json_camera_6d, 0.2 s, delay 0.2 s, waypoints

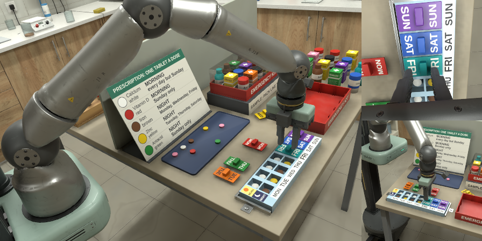R 294 59 842, 13 84 53, 76 26 -60, 28. Camera 1412, -13 -84 -53
{"arm": {"position": [0.294, 0.059, 0.842], "rotation": [0.640, -0.484, 0.597, 0.757, 0.262, -0.599], "gripper": 0.028}}

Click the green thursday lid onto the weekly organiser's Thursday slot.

{"arm": {"position": [0.189, 0.064, 0.836], "rotation": [0.640, -0.485, 0.596, 0.756, 0.261, -0.600], "gripper": 0.028}}
